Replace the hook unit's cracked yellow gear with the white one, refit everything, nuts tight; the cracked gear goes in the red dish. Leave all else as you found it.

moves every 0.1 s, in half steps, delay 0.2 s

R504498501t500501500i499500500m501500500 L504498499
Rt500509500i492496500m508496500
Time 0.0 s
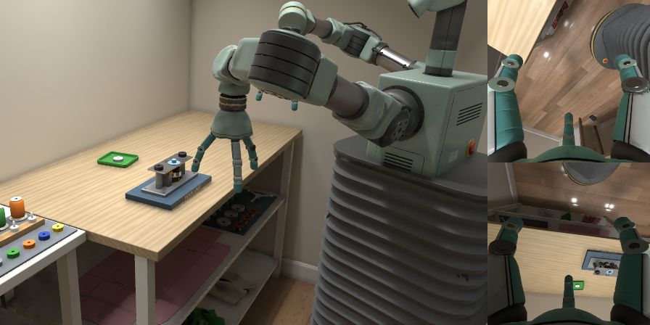C520 R537573583500600500429500430142t500418647i571541647m429541647e595529619 L498596485500600500571500570142t500582647i571459647m429459647e518524418

R504496501t500512500i490494500m510494500
R504494501500500502500t500511500i491494500m509494500 L502496500
Rt500508499i491495499m509495499
Rt500506500i491495500m509495500
R502498498t500505500i491495500m509495500
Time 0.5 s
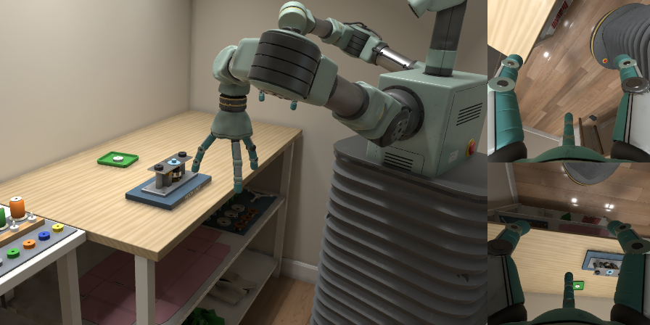C520 R537573583500600500429500430125t500429647i561535647m439535647e595529619 L498596485500600500571500570142t500582647i571459647m429459647e518524418

Rt500506500i490494500m510494500
Rt500507500i490494500m510494500
Rt500508500i490494500m510494500
Rt500508500i490494500m510494500
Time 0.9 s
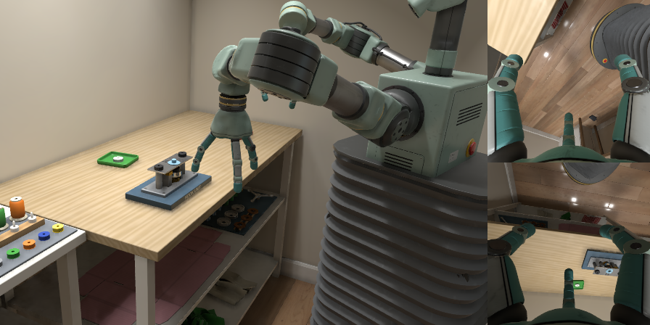C520 R537572583500600500429500430104t500437647i551529647m449529647e596529619 L498596485500600500571500570142t500582647i571459647m429459647e518524418

R506496501t500508500i490494500m510494500
Rt500508500i490494500m510494500
Rt500508500i489494500m511494500
R506496499t500511500i489494500m511494500
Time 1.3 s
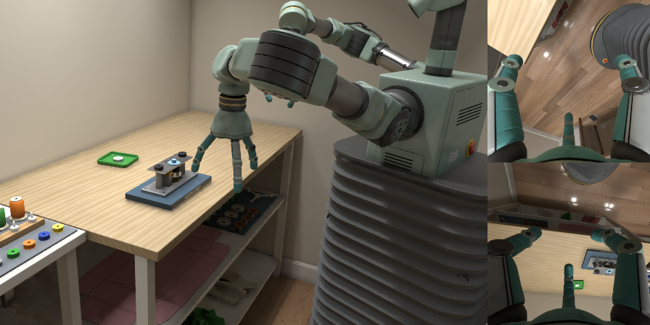C520 R537572583500600500429500430079t500446647i539522647m461522647e596529619 L498596485500600500571500570142t500582647i571459647m429459647e518524418

Rt500512500i489494500m511494500
Rt500512500i495497500m505497500
Rt500512500i496497500m504497500
Rt500510499i498499499m502499499
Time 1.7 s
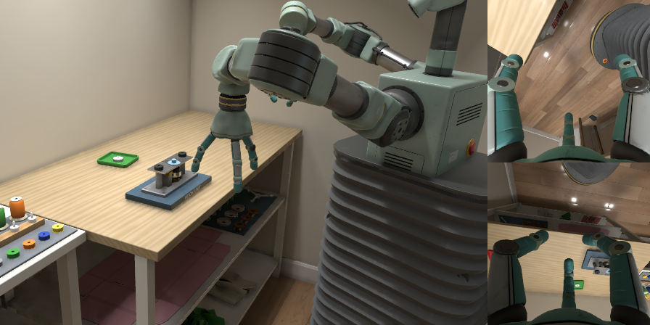C520 R537572583500600500429500430053t500458647i527516647m473516647e596529620 L498596485500600500571500570142t500582647i571459647m429459647e518524418

Rt500512496i482490492m518490492 B500500502
Rt500505500i499500500m501500500 B500500507
R502498500t500511497i486492494m514492494 B500500516
Rt500497502i508504503m492504503 B500500527
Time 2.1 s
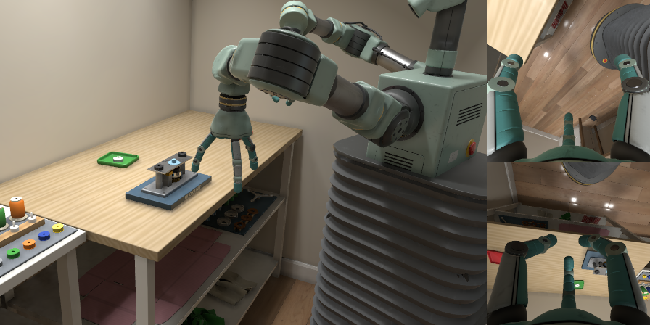C520 R537572583500600500429500430034t500472646i520512646m480512646e596529620 L498596485500600500571500570142t500582647i571459647m429459647e518524418

Rt500498501 B500500536
B500500545
Rt500499501 B500500553
B500500561
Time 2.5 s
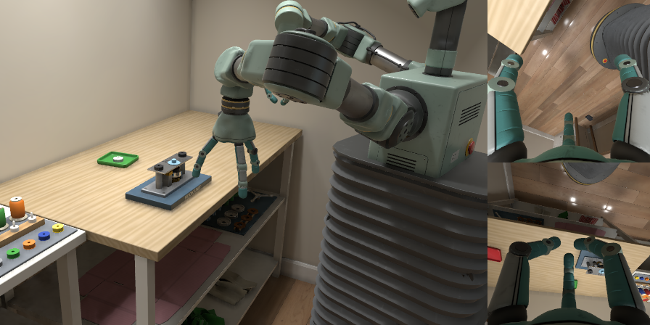C520 R532572577500600500434499425028t500475646i518510645m482510645e588529617 L500596476500600500566500575142t500582647i571459647m429459647e525524411

B500500567
B500500573
B500500578
B500500582
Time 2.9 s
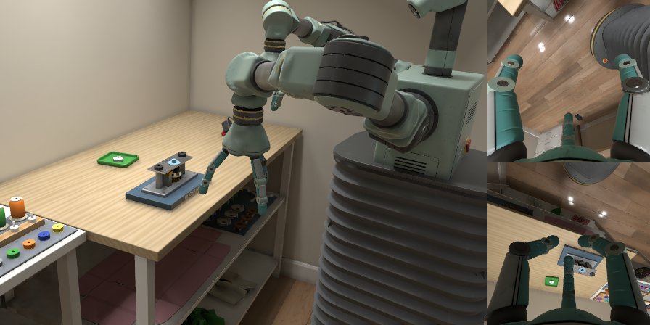C520 R523572561500600500447500415035t500474647i522513646m478513646e571529610 L507596456500600500553500585142t500582647i571459647m429459647e542524396

B500500585
B500500586
B500500587
B500500586
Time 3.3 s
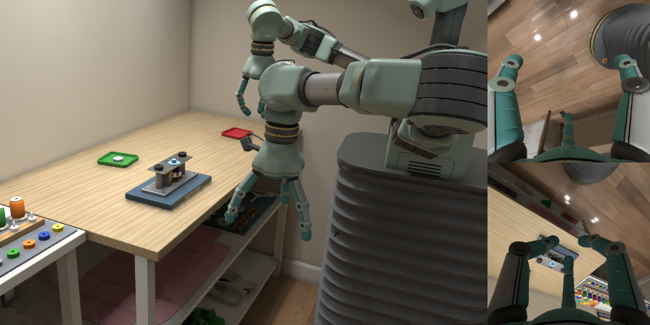C520 R514572537500600500468500405035t500474647i522513646m478513646e550529596 L522596431500600500532500595142t500582647i571459647m429459647e570524381

B500500585
B500500582
B500500578
B500500573
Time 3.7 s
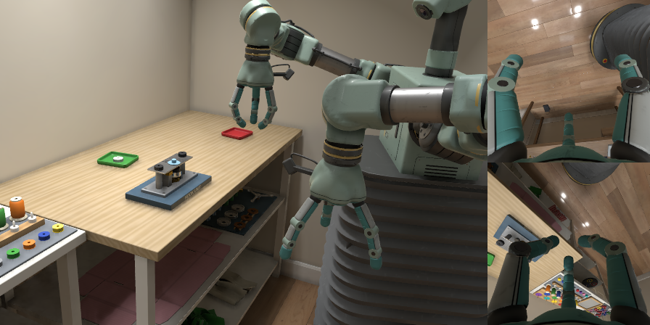C520 R510572509500600500492500400035t500474647i522513646m478513646e531529575 L545596409500600500508500600142t500582647i571459647m429459647e604524372

B500500567
B500500560
B500500552
B500500544
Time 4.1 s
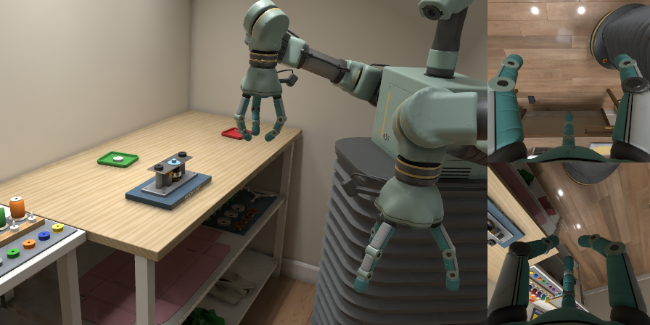C520 R513572485500600500513500401035t500474647i522513646m478513646e519529554 L568596395500600500487500599142t500582647i571459647m429459647e633524371

B500500536
B500500527
B500500517
hold
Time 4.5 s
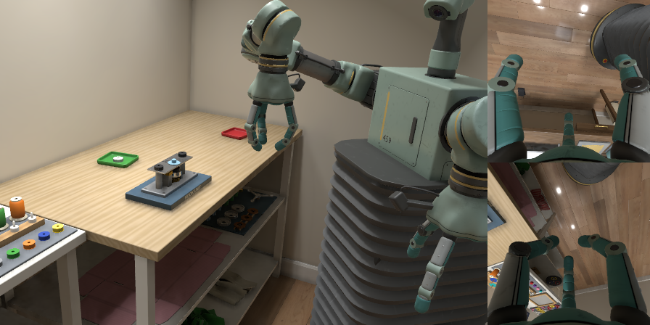C520 R517572471500600500526500403035t500474647i522513646m478513646e514529540 L584596388500600500474500597142t500582647i571459647m429459647e651524373

B506497501
B516491499
B528485500
B538479500
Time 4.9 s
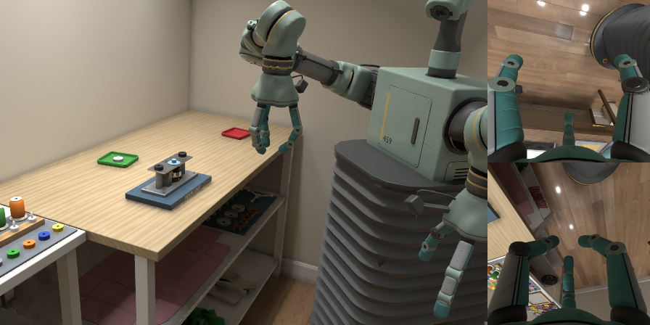C520 R519572468500600500529500404035t500474647i522513646m478513646e513529537 L587596387500600500471500596142t500582647i571459647m429459647e655524374

B546475499
B551472499
B552471499
B551472500
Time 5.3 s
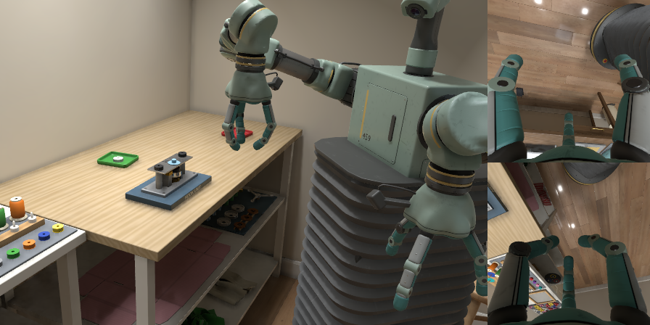C520 R502572472500600500529500404035t500474647i522513646m478513646e497529541 L571596391500600500471500596142t500582647i571459647m429459647e638524377

B546475500
B539479500
B529484499
B518490499
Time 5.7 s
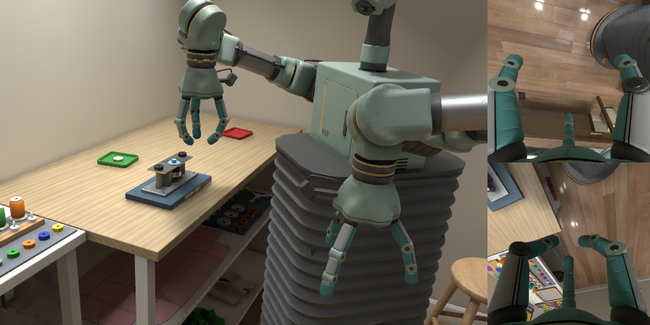C520 R479572477500600499529499404035t500474647i522513646m478513646e474529545 L547596396500600500471500596142t500582647i571459647m429459647e616524382

hold
hold
hold
hold
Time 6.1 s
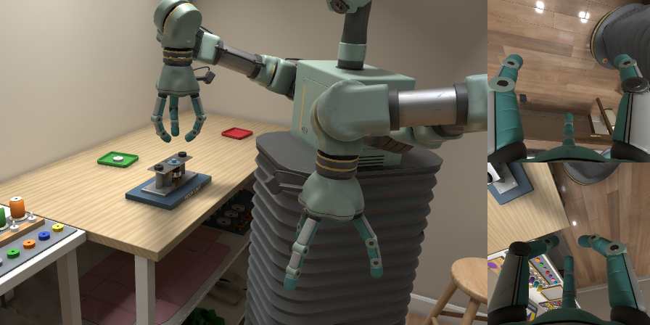C520 R469572479500600499529499404035t500474647i522513646m478513646e465529547 L537596398500600500471500596142t500582647i571459647m429459647e607524385

hold
hold
hold
hold
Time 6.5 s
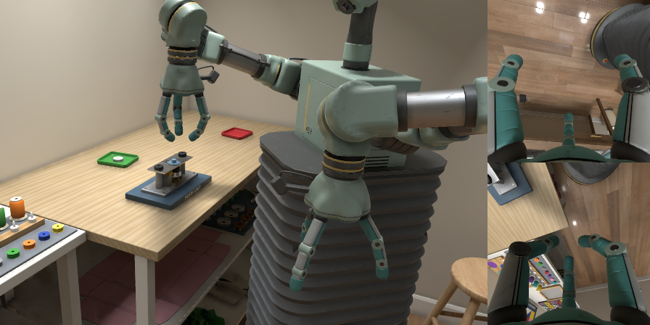C520 R470572478500600500529500404035t500474647i522513646m478513646e465529547 L539596397500600500471500596142t500582647i571459647m429459647e606524384

hold
hold
hold
hold
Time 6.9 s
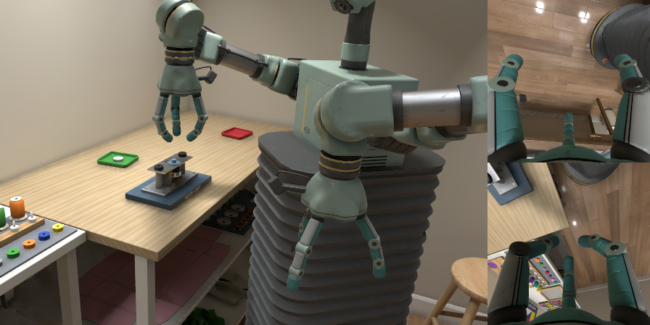C520 R470572479500600500529500404035t500474647i522513646m478513646e465529548 L538596398500600500471500596142t500582647i571459647m429459647e606524384

R492498525500508500500
R485498550500518500500
R473500585500524500500
R466504608500526500500
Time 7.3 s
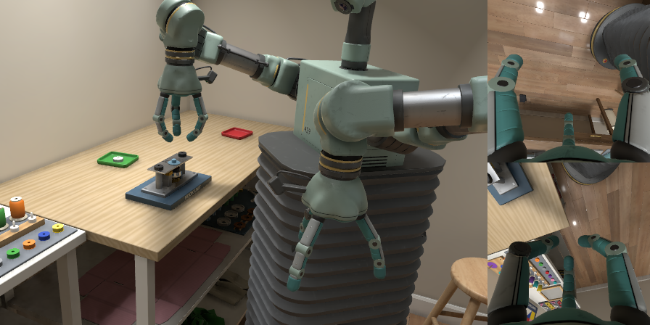C520 R470572479500600500528500404035t500474647i522513646m478513646e465529548 L538596398500600500471500596142t500582647i571459647m429459647e606524384

R460510624500526500500
R459516627500526500500
R459524627500528500500
R460532625502528500500
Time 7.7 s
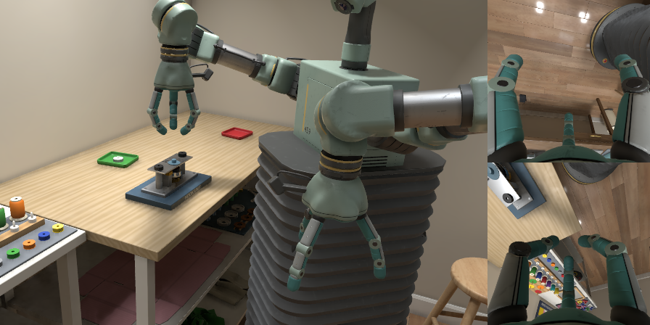C520 R464573495500600499514499401035t500474647i522513646m478513646e462531563 L538596398500600500471500596142t500582647i571459647m429459647e606524384

R460542622502526500500
R463554616502526500500
R466572606500526500500
R470586595500526500500
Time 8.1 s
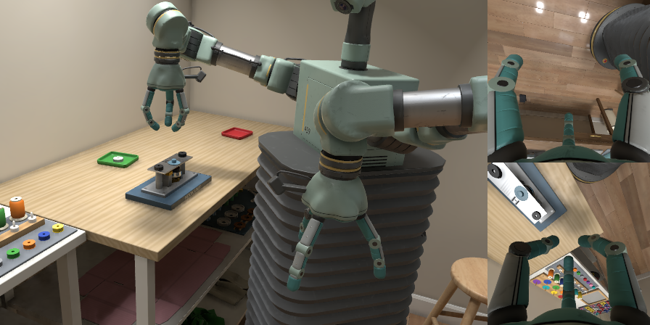C520 R457578515500600500498500400035t500474647i522513646m478513646e461536584 L538596398500600500471500596142t500582647i571459647m429459647e606524384

R475602575500526500500
R481608558500526500500
R491602537500526500500
R495584520500526500500
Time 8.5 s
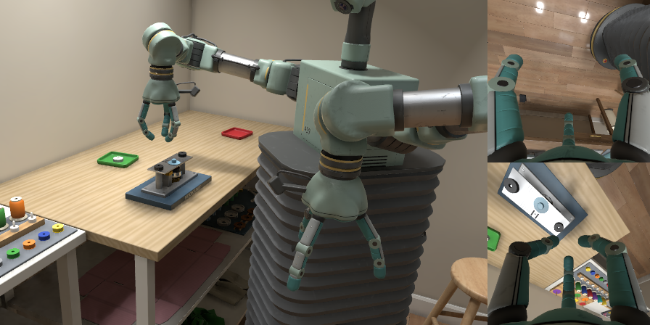C520 R451592532500600500483500401035t500474647i522513646m478513646e464546600 L538596398500600500471500596142t500582647i571459647m429459647e606524384

R501552508500518500500
hold
hold
R502498502
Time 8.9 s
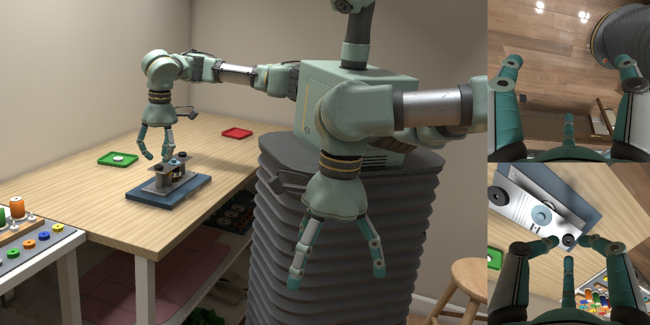C520 R449607536500600500469500405035t500474647i522513646m478513646e465557604 L538596398500600500471500596142t500582647i571459647m429459647e606524384

hold
hold
R496502501500516500500
R494506501500528500500
R494514501500526500500
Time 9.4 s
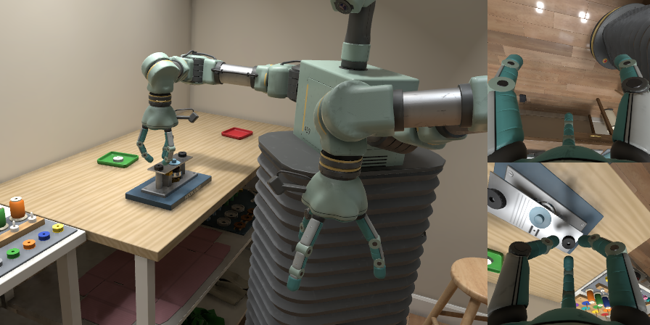C520 R449608536500600500468500405035t500474647i522513646m478513646e465557605 L538596398500600500471500596142t500582647i571459647m429459647e606524384

R498518502
R502520502
R502518502t500504500i497499501m503499501
R502512502500502500500t500512500i490495501m510495501
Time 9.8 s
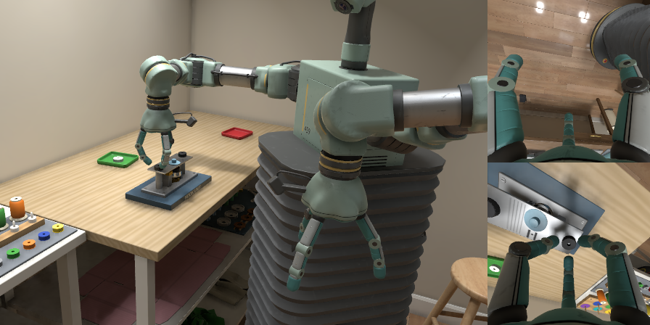C520 R448611536500600500456500410035t500474647i522513646m478513646e465559604 L538596398500600500471500596142t500582647i571459647m429459647e606524384

R502506502500504500500t500512500i490494500m510494500
Rt500511500i489494500m511494500
Rt500502498i496497497m503498497
Rt500507495i490494493m509495494
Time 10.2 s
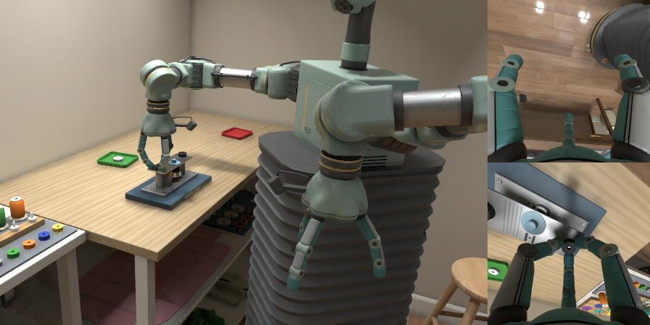C520 R448613536500600500455500411020t500482648i516510648m485509648e465561604 L538596398500600500471500596142t500582647i571459647m429459647e606524384

Rt500512492i484491489m515491489
Rt500510494i487493492m511493493
Rt500508496i490495494m508495495
R502496502500476502500i491495495
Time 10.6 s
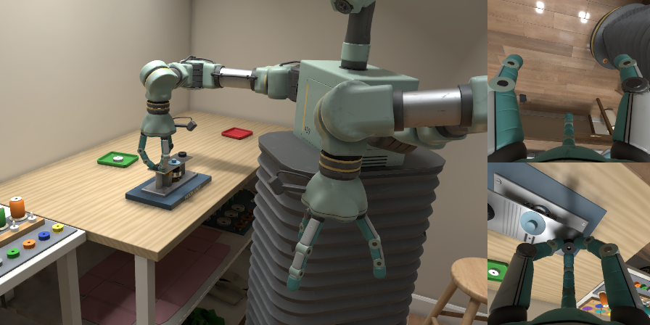C520 R448613536500600500454500411018t500482646i516509646m486508646e465561604 L538596398500600500471500596142t500582647i571459647m429459647e606524384

R502496502500432500500
R502496502500388500500
R500496500500364500500
R502496500500358500500t500507497i492492495m509497496
R502496502500356500500t500508496m510497495
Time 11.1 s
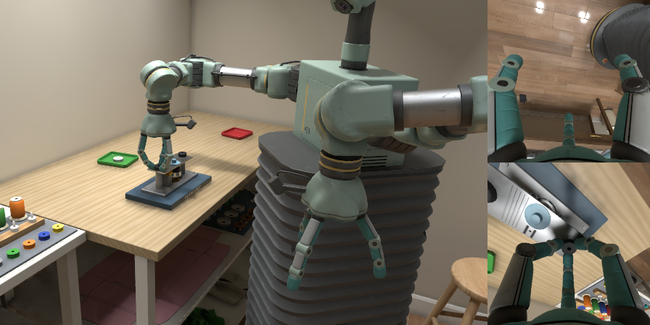C520 R448613536500600500483500401019t500482646i515510646m485507646e465559604 L538596398500600500471500596142t500582647i571459647m429459647e606524384

R502496502498356500500t500509495i490491493m512496494
R502496502498354500500t500511495i488490493m513495493
R502496502500354500500t500511495i487490492m514494493
R502496502500354500500
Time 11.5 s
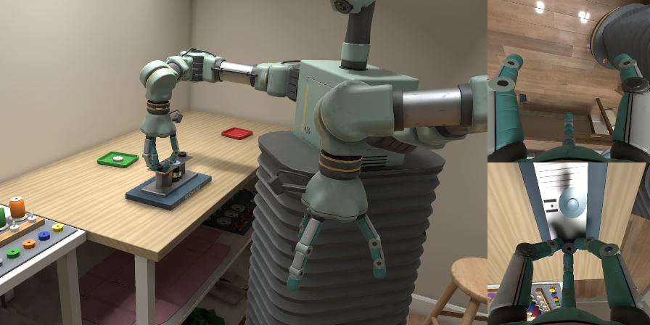C520 R448613536500600500561500421019t500483646i515510646m485508646e465554605 L538596398500600500471500596142t500582647i571459647m429459647e606524384

R502496502500356500500
R502496502500356500500
R502496502500356500500
R502496502500354500500
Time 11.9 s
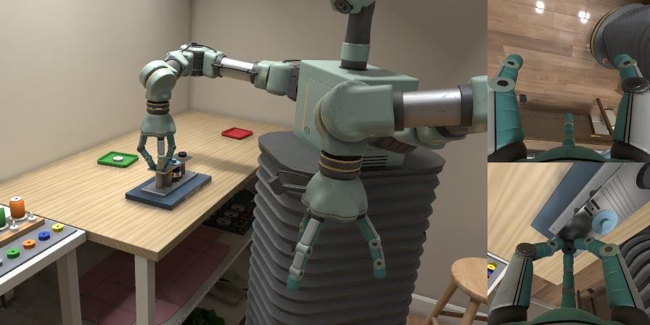C520 R448613536500600500600500492018t500483645i515509646m485508646e465550604 L538596398500600500471500596142t500582647i571459647m429459647e606524384

R502496502500354500500
R501496504500356500500i488489493
R501496504500356500500
R499496504500356500500
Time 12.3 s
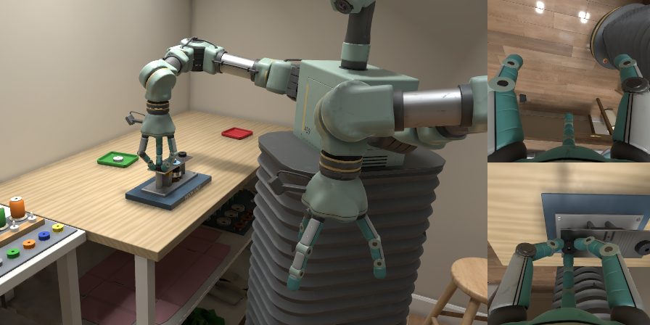C520 R448613536501600500572499569018t500483645i515509646m485508646e465545604 L538596398500600500471500596142t500582647i571459647m429459647e606524384

R499496504500354500500
R500496502498354500500
R500496502498354500500
R500496502500356500500
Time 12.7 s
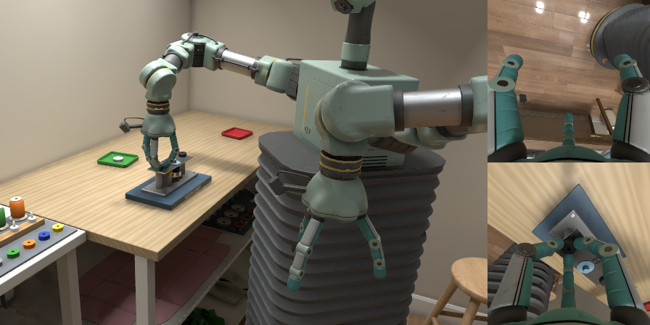C520 R448613536500600501498499600018t500483646i515509646m485508646e466542603 L538596398500600500471500596142t500582647i571459647m429459647e606524384

R500496502500356500500
R500496502500356500500
R500496502500354500500
R500496502500354500500
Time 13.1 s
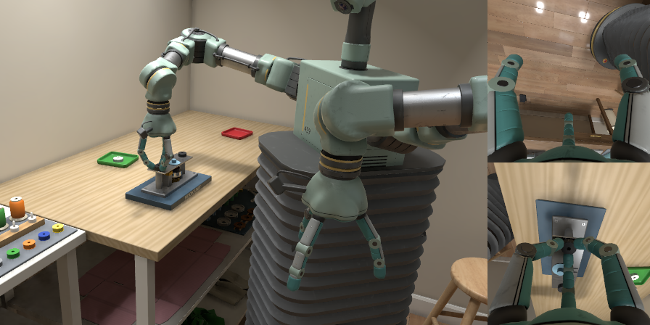C520 R449613536500600501424500565018t500482646i515509646m485508646e466538602 L538596398500600500471500596142t500582647i571459647m429459647e606524384

R500496502500378502500
R500496502498418500500
R500496502498458500500t500506497i494495496m507498497
R500496502500480500500t500500499i499500500m500499500
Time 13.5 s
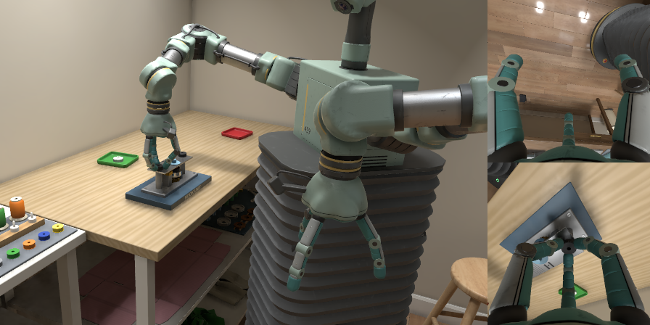C520 R448613536500600501401500489018t500482646i515508646m485508646e466535601 L538596398500600500471500596142t500582647i571459647m429459647e606524384

R500496502500516502500t500499500i501501500m499501500
R502498500500564500500t500498500i502501500m498502500
R502498502500610500500t500497500i503502500m497503500
R502498502500636500500
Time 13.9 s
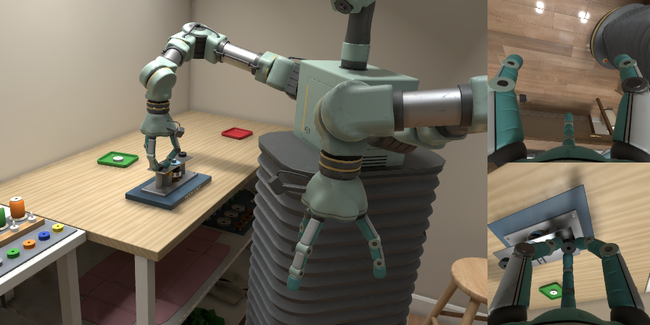C520 R448613536500600500404500472021t500480646i516509646m484508646e466535601 L538596398500600500471500596142t500582647i571459647m429459647e606524384

R502498502500644500500i503502500m497501500e496512497
R502498502500644500500t500499500m498501500
R504498503500644500500t500499500m498502500
R502498502500644500500
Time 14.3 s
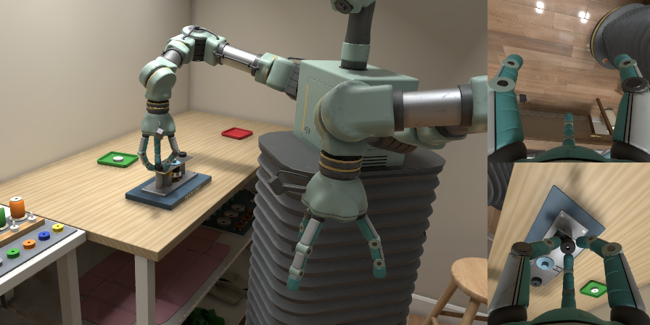C520 R448613536500600500408500539028t500477646i519511646m481510646e466537602 L538596398500600500471500596142t500582647i571459647m429459647e606524384

R502498502500646500500t500499500i501501500
R502498502500646502500m499501501
R502498502500646502500
R502498502500644502500
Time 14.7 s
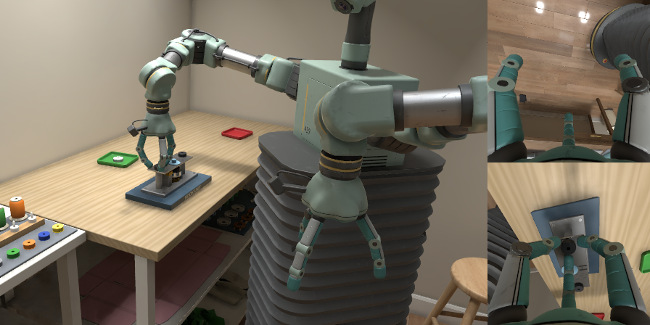C520 R448613536501600500467500594031t500476646i521512646m480512646e466540603 L538596398500600500471500596142t500582647i571459647m429459647e606524384

R502498502500644500500
R502498502500644500500
R502498502500646500500
R502498502500646500500
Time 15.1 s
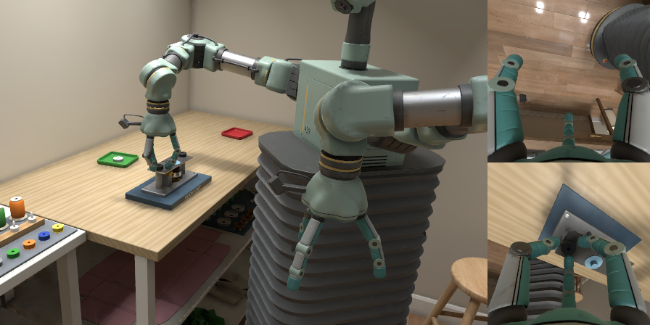C520 R448613536500600500548500588033t500476646i521512646m479513647e465544604 L538596398500600500471500596142t500582647i571459647m429459647e606524384

R502498502500646500500
R502498502500644500500
R502498502500644500500
R502498502500644500500
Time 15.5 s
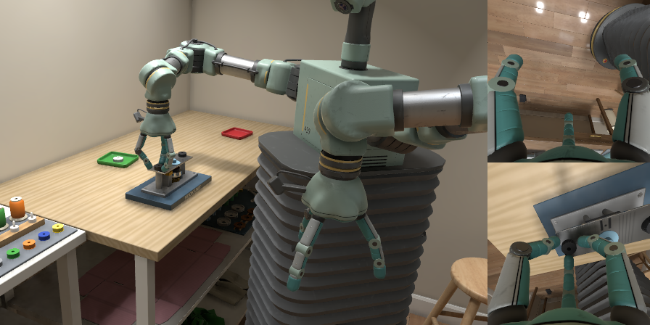C520 R448613536500600500597500522033t500476646i521512646m479513647e465548604 L538596398500600500471500596142t500582647i571459647m429459647e606524384

R502498502500646502500
R502498502500646500500
R502498502500646500500
R502498502500644500500e499524496
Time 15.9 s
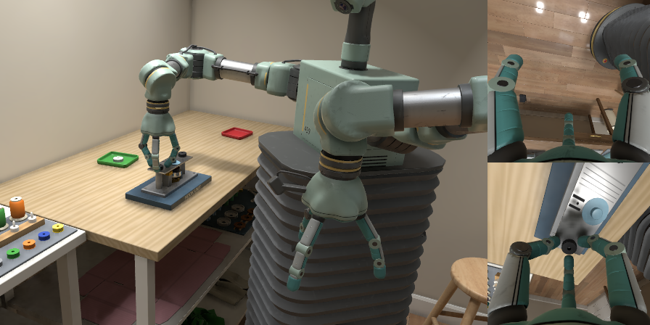C520 R448613536500600500582500443033t500476646i521512646m479513647e465553605 L538596398500600500471500596142t500582647i571459647m429459647e606524384

R502498502500644500500
R502498500500644500500
R502498500500624500500t500507501i493496501m508495500
R502498500500586500500t500511501i490494501m511493500
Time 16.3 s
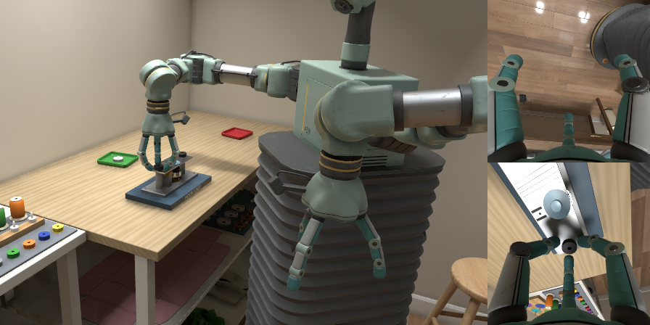C520 R448613536500600500512500401033t500476646i521512646m479513647e465557605 L538596398500600500471500596142t500582647i571459647m429459647e606524384

R502498502500546500500t500511500i490494500m511493499
Rt500501499i498499498m502499498
Rt500505495i493496494m507496494
Rt500510493i486492491m513492491
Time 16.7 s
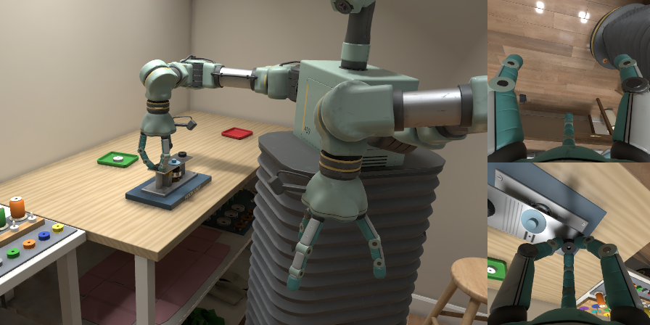C520 R448613536500600500456500410020t500482648i516509648m485509648e465561604 L538596398500600500471500596142t500582647i571459647m429459647e606524384

Ri487493492
R502496502500500502500t500508497i490495495m509494495
hold
hold
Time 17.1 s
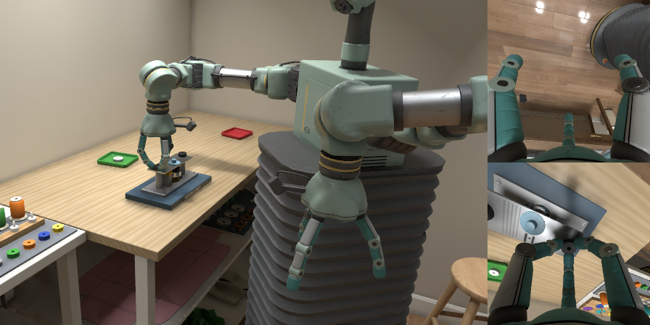C520 R448613536500600500454500411018t500482646i516509646m486508646e465561604 L538596398500600500471500596142t500582647i571459647m429459647e606524384

R502496502500454500500
R502496502500408500500
R502496502500370500500
R502496502500358500500i491493495m510496495
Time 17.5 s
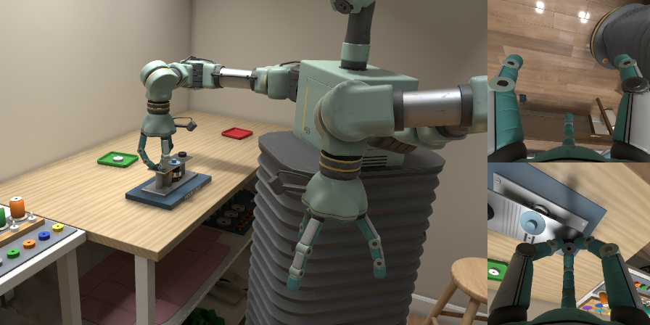C520 R448613536500600500458500409019t500482646i515509646m485508646e465561604 L538596398500600500471500596142t500582647i571459647m429459647e606524384

R502496502500356500500
R502496502500354500500t500508496i490491494m512495494
R502496502500356500500t500509495i488490493m514494493
R502496502500354500500t500511495i487489492m515493492
